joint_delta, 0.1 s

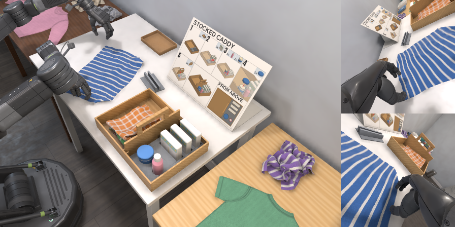R joints 123 2 -108 102 93 -104 154, 437 -17 876, 0 -2 -100, 50 -87 2, 50, tips 14 14 124, 24 79 126, 6 80 125, -10 41 66, -21 39 60. L joints 101 43 -71 68 99 -75 -25, 640 245 957, 0 0 -100, -65 76 0, 49, tips 15 -15 124, 24 -79 125, 7 -79 125, -10 -40 66, -21 -39 60. Torso joints 179. Base. Camera 345 -1006 1805, 31 57 -76, 88 -47 1

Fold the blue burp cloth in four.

R502501502499491504483500t501500500i500500500m500499500r500500500l501500499 L483442502426498515448501t500500500i501499499m500499500r500500500l501500499
